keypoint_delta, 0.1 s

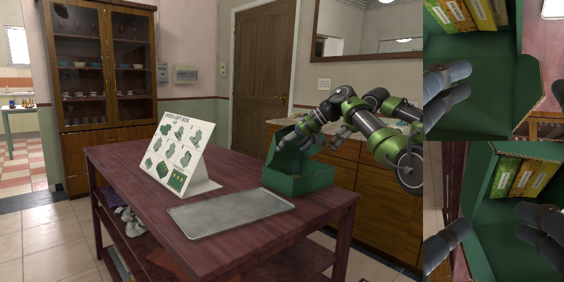R 510 272 1044, -58 81 11, -54 -28 -80, 40, tips 0 -29 145, 12 28 147, -12 28 147. L 305 241 917, -16 77 62, -96 4 -29, 76, tips 0 65 146, 12 -28 147, -12 -29 146. Base. Camera 431, 0 24 97, 100 -1 0

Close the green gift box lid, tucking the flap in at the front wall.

R500472511493486526500503508t500500500i500500500m500500500 L458487498523496522513497495t500490499i500500500m500501500 B500500500
